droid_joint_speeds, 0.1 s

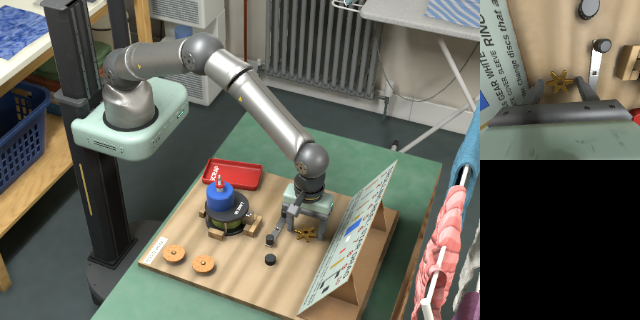R joints 19 55 -1 62 1 63 -112, 675 -222 33, 0 0 -100, -100 -3 0, 66. Torso joints 527. Camera 992 -1269 1190, -32 69 -65, 91 42 -1

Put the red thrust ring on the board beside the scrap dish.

[0.02, -0.34, -0.05, 0.19, 0.04, 0.17, 0.23, 0.69, 0.001]
